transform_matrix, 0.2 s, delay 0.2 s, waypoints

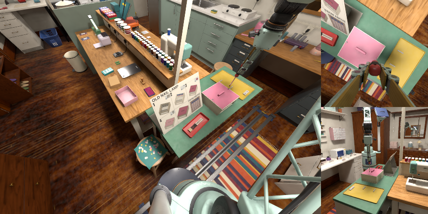R 861 66 1097, 0 -1 -100, 100 -2 0, 31. Base. Camera 41 245 1565, 48 27 -84, 50 -87 0
matrix: 0.017 1.000 -0.001 0.861 1.000 -0.017 -0.005 0.066 -0.005 -0.001 -1.000 1.097; gripper: 0.031
base: 0.000 0.000 0.000

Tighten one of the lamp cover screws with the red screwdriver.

matrix: -0.334 0.942 -0.005 0.859 0.942 0.334 0.001 0.065 0.003 -0.004 -1.000 1.099; gripper: 0.000
